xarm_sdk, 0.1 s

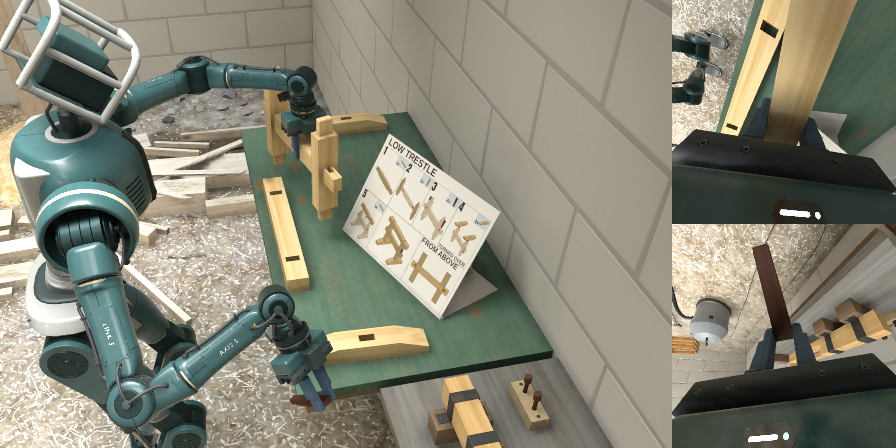R 431 -487 159, 31 -43 -85, 76 65 -4, 24. L 548 277 221, 0 1 -100, 97 25 0, 36. Base. Camera 267 -1303 1220, 18 77 -61, 97 -23 0
right.set_servo_cartesian([431.1, -487.5, 159.1, -177.0, 32.0, 131.8])
right.set_gripper_position(188)
left.set_servo_cartesian([548.4, 277.4, 220.8, -179.9, -0.6, 104.2])
left.set_gripper_position(276)
base.move(0.0, 0.0, 0.0)

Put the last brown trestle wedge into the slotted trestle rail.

right.set_servo_cartesian([473.3, -437.5, 166.8, -177.5, 44.3, 131.6])
right.set_gripper_position(0)
left.set_servo_cartesian([560.0, 234.8, 221.7, -180.0, -0.8, 100.3])
left.set_gripper_position(0)
base.move(0.2, -0.2, 0.0)
